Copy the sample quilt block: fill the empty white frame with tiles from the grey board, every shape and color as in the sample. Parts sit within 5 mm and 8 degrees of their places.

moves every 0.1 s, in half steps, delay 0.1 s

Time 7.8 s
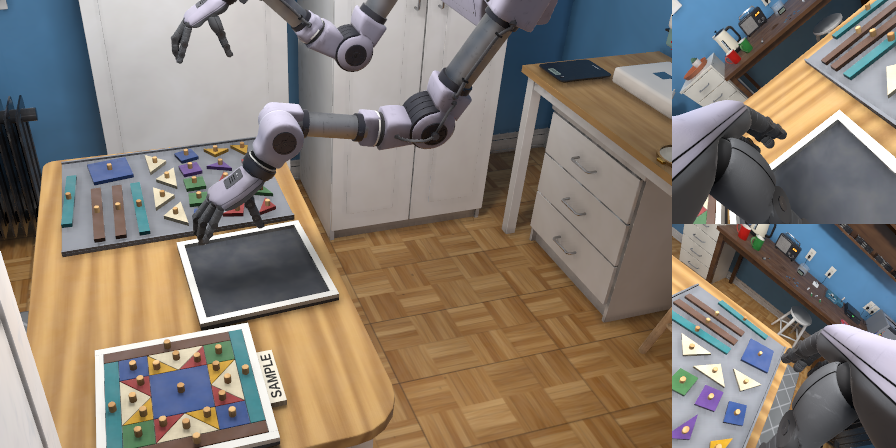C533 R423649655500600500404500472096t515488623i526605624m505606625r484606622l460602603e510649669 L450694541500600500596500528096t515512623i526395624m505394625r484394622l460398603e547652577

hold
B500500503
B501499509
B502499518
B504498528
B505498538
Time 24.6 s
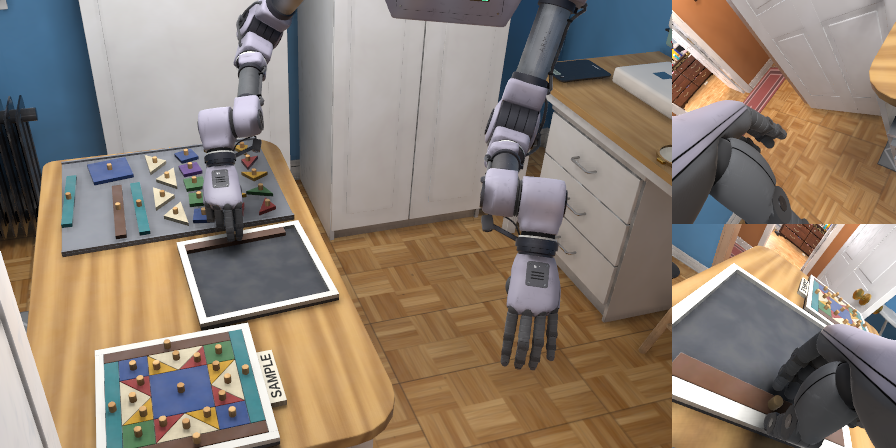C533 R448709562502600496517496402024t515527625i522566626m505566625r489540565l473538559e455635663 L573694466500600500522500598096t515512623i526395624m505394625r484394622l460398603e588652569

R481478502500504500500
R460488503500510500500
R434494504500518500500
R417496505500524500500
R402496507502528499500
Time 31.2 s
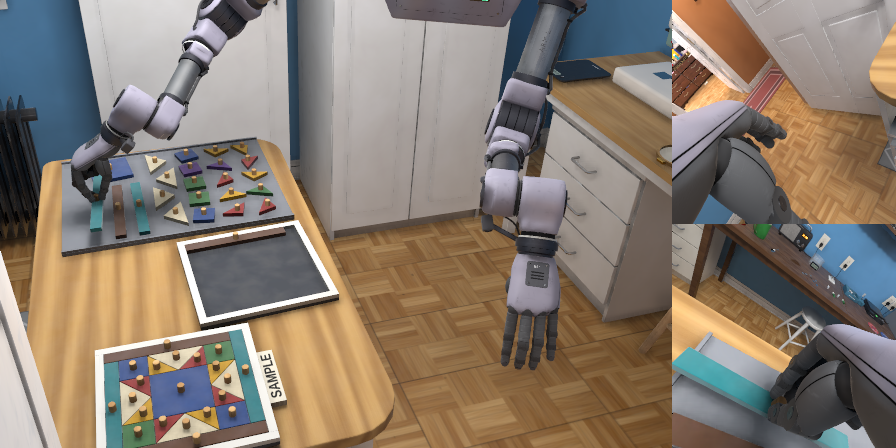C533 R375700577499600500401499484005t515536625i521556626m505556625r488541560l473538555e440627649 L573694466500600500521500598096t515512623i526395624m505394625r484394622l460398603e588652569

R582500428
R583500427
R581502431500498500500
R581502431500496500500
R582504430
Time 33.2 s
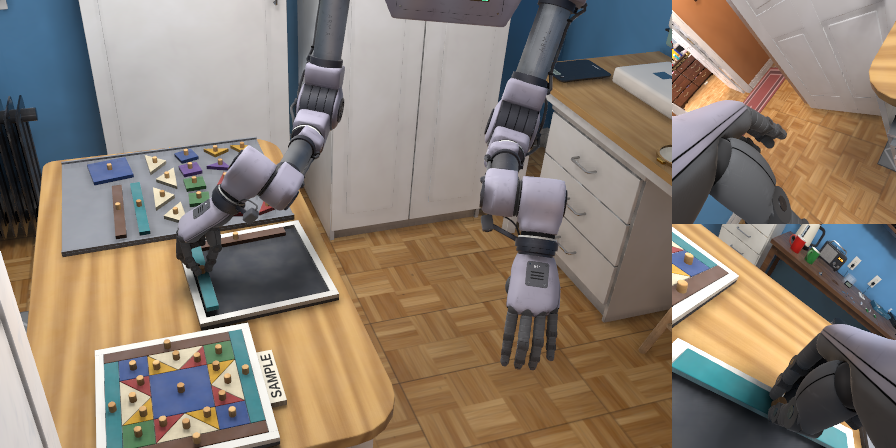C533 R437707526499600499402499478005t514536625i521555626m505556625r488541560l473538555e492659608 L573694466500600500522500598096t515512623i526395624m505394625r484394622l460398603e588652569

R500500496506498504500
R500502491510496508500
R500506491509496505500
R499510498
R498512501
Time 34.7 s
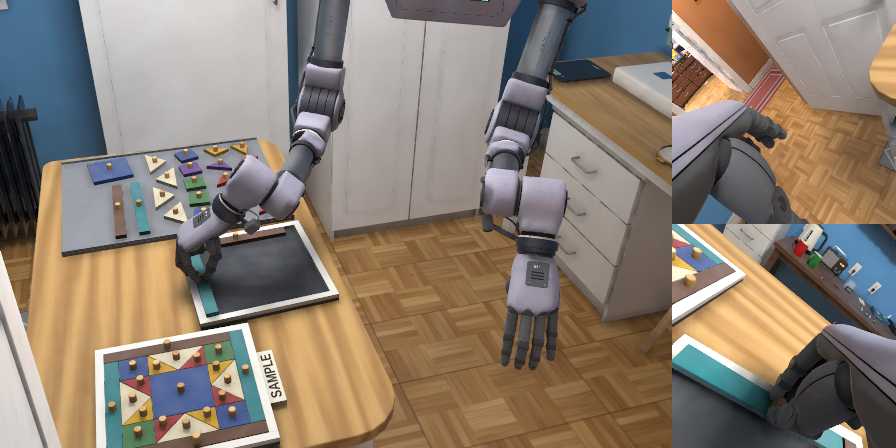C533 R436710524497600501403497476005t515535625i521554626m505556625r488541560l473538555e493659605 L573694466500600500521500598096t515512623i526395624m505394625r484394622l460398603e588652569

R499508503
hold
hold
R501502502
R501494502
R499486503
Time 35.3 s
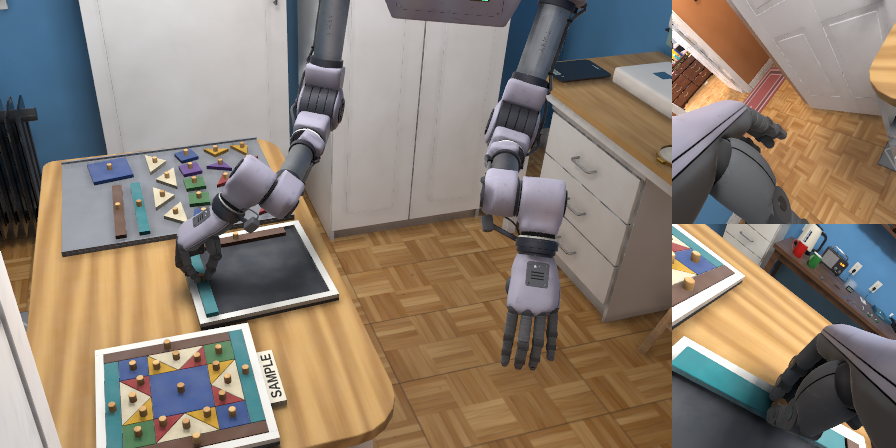C533 R436710524497600499403497476005t515535625i521553626m505556625r488541560l473538555e493659606 L573694466500600500521500598096t515512623i526395624m505394625r484394622l460398603e588652569

R498478501
R500484500
hold
hold
hold
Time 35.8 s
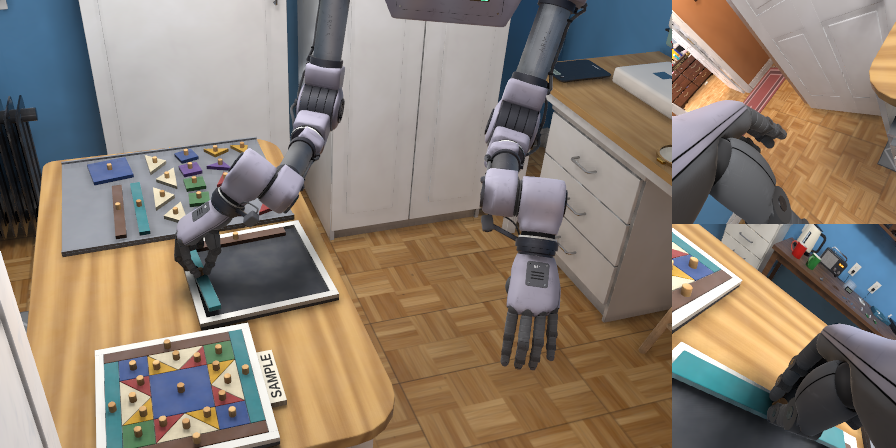C533 R436707524497600499403497476004t515536625i521553626m505556625r488541560l473538555e492659606 L573694466500600500521500598096t515512623i526395624m505394625r484394622l460398603e588652569

R500498500505504502500
R503498501509506505500
R504496500511508506500
R503498501511508506500
R502500499507506506500
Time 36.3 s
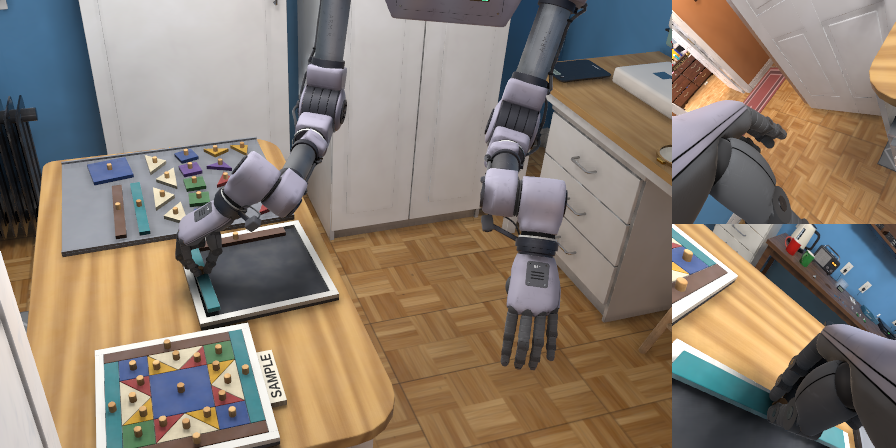C533 R436707525494600506402495480004t515536625i521553626m505556625r488541560l473538555e494659604 L573694466500600500521500598096t515512623i526395624m505394625r484394622l460398603e588652569

R500504500
R501508502
R498512501
R500512500
R499510498t500507498i500497499
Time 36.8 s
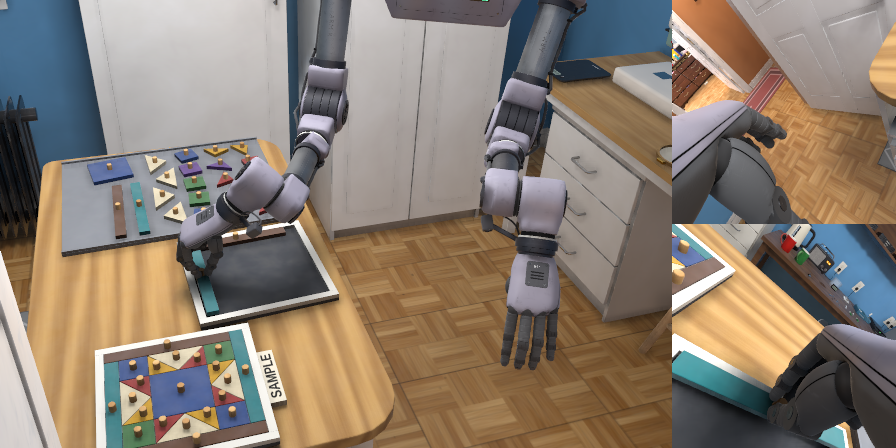C533 R436709525492599508402494482004t515536625i521553626m505556625r488541560l473538555e495658602 L573694466500600500521500598096t515512623i526395624m505394625r484394622l460398603e588652569

R499506498
R498504496
R498500495
hold
R499502498497500499500
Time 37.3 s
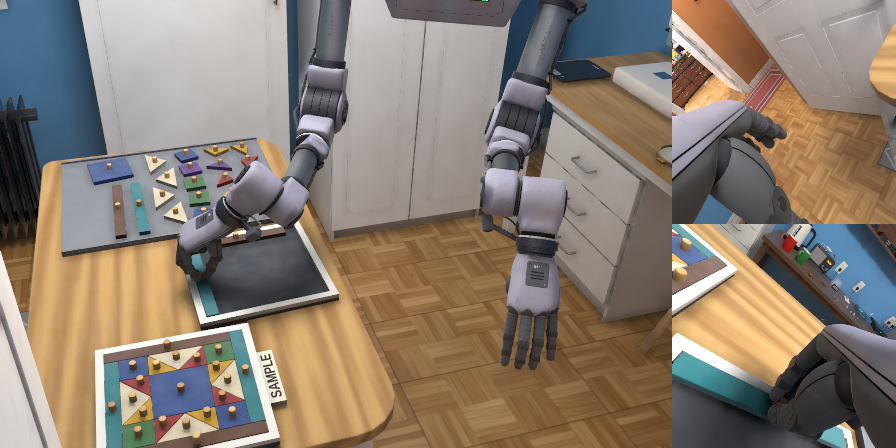C533 R436710524492599508402494482004t514536625i521553626m505557625r488541560l473538555e494658601 L573694466500600500521500598096t515512623i526395624m505394625r484394622l460398603e588652569

R498506501495500498500
R499506503492500497500
R498506501492500497500
hold
R500504500
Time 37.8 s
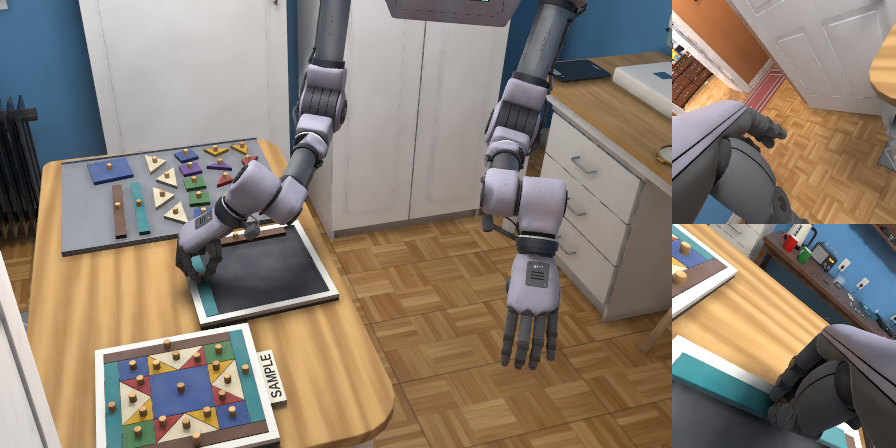C533 R436711524494600503402495482004t514536625i521553625m505557625r488541560l473538555e494659603 L573694466500600500522500598096t515512623i526395624m505394625r484394622l460398603e588652569

hold
hold
hold
Rt500505499i500498499
Rt500502500i500499500m500499500
Rt500499500i500501500m500501500
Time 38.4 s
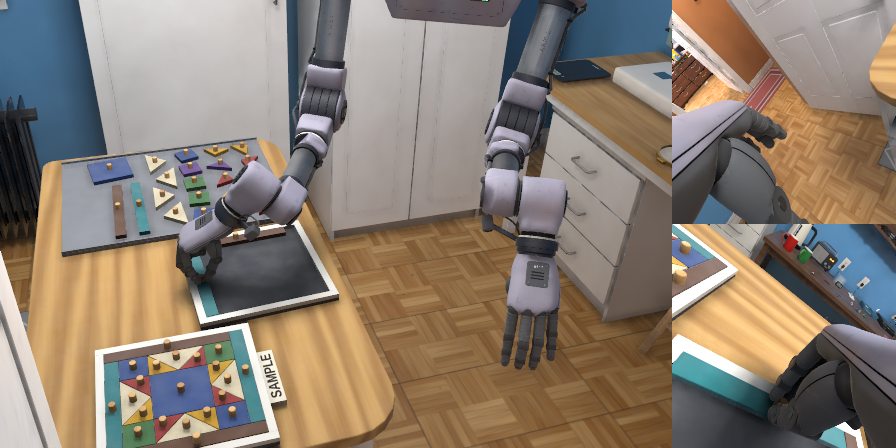C533 R436711524494600503402495482004t514536625i521553625m505557625r488541560l473538555e494659603 L573694466500600500521500598096t515512623i526395624m505394625r484394622l460398603e588652569

hold
Ri500501500m500501500
Rt500499500i500502500m500501500
Rt500497500i500503500m500503500
Rt500494500i501508500m500506500r500500502l500500501
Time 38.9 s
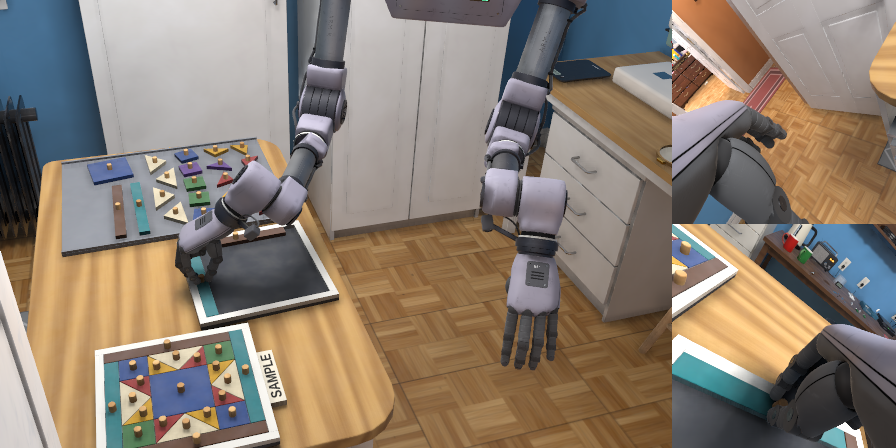C533 R436711524494600503402495482010t514533625i521556625m505559626r488541560l473538555e494659603 L573694466500600500521500598096t515512623i526395624m505394625r484394622l460398603e588652569

Rt501493500i501510500m500508500r500499504l500499503
R500498500t501496500i501508500m500505500r500499504l500499504
R500492500r500500503
R500486500r500500502l500500502
R500476500
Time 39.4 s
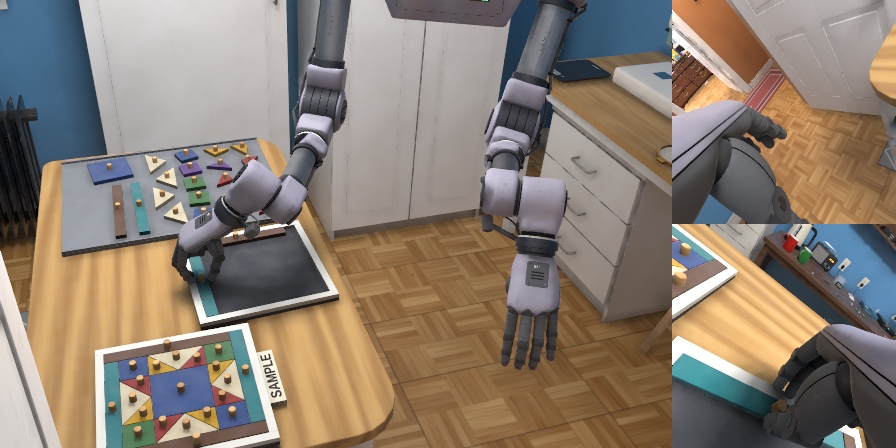C533 R436710524494600503402495482024t515527625i522566625m505566626r489540565l473537559e494659603 L573694466500600500522500598096t515512623i526395624m505394625r484394622l460398603e588652569

R496470502
R486476513
R476486529
R459492551499502498500
R446490564
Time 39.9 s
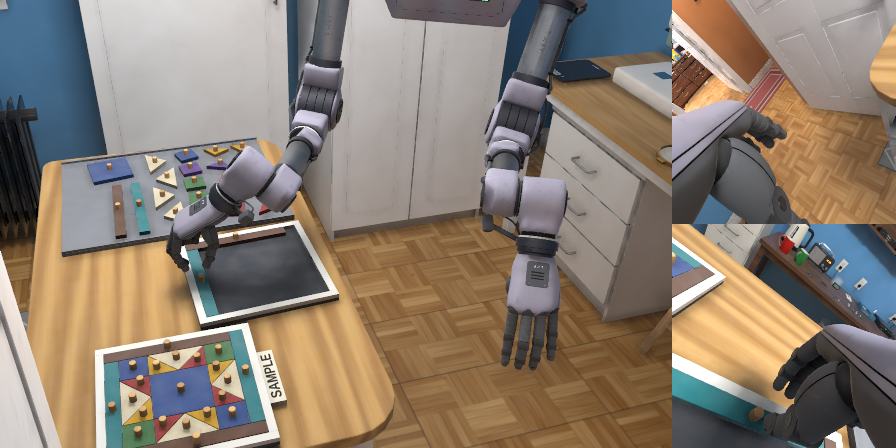C533 R431705529495600502402495483024t515527625i522566625m505566626r489540566l473537559e489659609 L573694466500600500522500598096t515512623i526395624m505394625r484394622l460398603e588652569

R435490575499502498500
R431490581
R426492588499502498500
R424492589499502498500
R425496587499502498500
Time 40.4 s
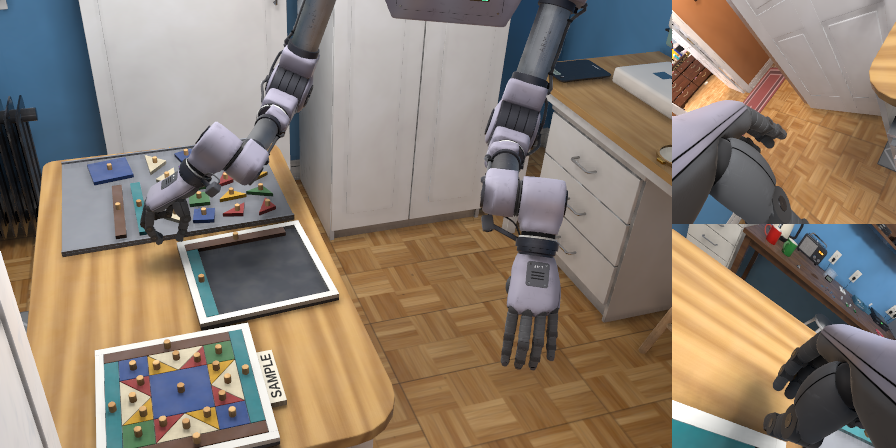C533 R413703550496600501401497484024t515527625i522566625m505566626r489540566l473537559e470655630 L573694466500600500522500598096t515512623i526395624m505394625r484394622l460398603e588652569

R429500585499502498500
R429504585499502498500
R426506588499502498500
R424508589498502496500
R429510585
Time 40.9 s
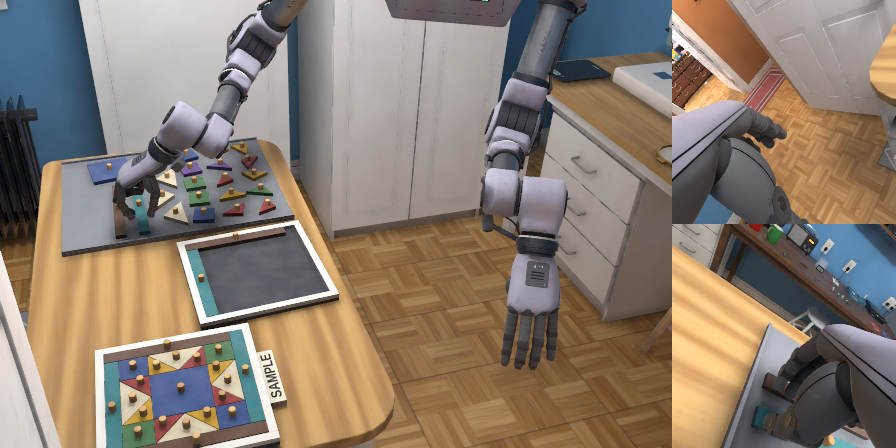C533 R394704572498600500401498486024t515527625i522566625m505566626r489540566l473537559e449637651 L573694466500600500522500598096t515512623i526395624m505394625r484394622l460398603e588652569

R431512581
R442512570499502498500
R453510556
R465506540
R481504522
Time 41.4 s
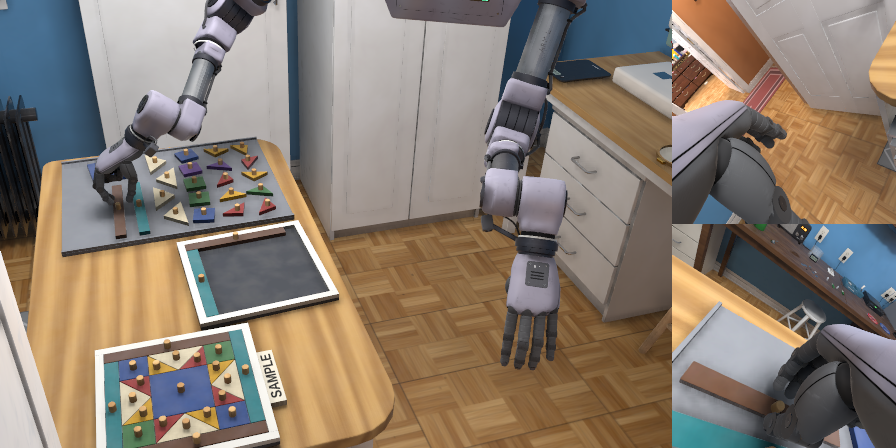C533 R380706588500600500401500487024t515527625i522566625m505566626r489540566l473537559e439622658 L573694466500600500522500598096t515512623i526395624m505394625r484394622l460398603e588652569

hold
hold
hold
R502512499t500504500i500498500m500497500
R502526499t500507500i500495500m500494500
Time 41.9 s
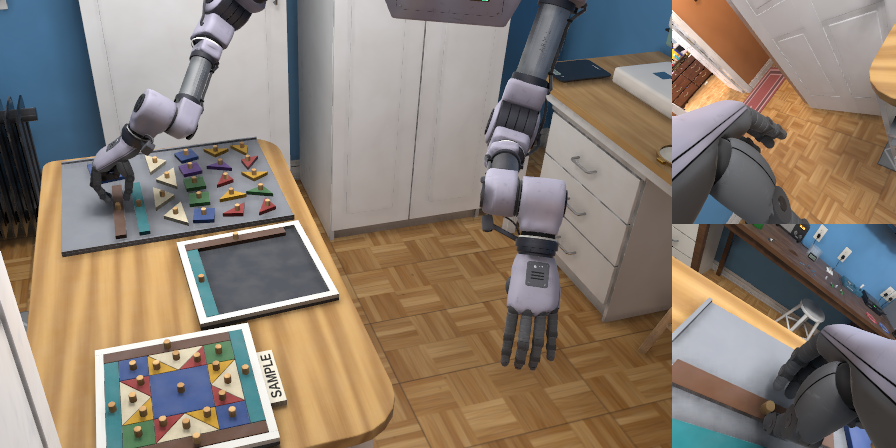C533 R379707589500600500401500487023t515528625i522565625m505565626r489540566l473537559e440622658 L573694466500600500521500598096t515512623i526395624m505394625r484394622l460398603e588652569

R504526498t500507500i500495500m500494500
R502518499t500507500i499495500m500494500
R498508501500500500500t500506500i499495500m500494500
Rt500507500i499494500m500494500
Rt500502499i500499499m500494499
